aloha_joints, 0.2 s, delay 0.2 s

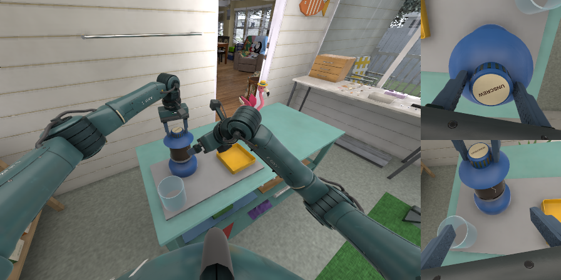R joints 50 13 -46 113 -141 89 21, 484 36 284, 49 48 -73, 70 -71 1, 110. L joints 83 18 -72 53 -106 98 -125, 610 164 240, 0 0 -100, -39 92 0, 67. Torso joints 466. Base. Camera 115 3 604, 77 2 -63, 3 -100 0
[1.445, 0.317, -1.252, 0.928, -1.843, 1.718, -2.174, 0.61, 0.869, 0.233, -0.807, 1.969, -2.457, 1.559, 0.358, 1.00, 0.466, 0.000, 0.000, 0.000]

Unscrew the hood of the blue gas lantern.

[1.462, 0.309, -1.284, 0.910, -1.819, 1.711, -2.594, 0.61, 0.869, 0.234, -0.807, 1.969, -2.457, 1.559, 0.358, 1.00, 0.466, 0.000, 0.000, 0.000]
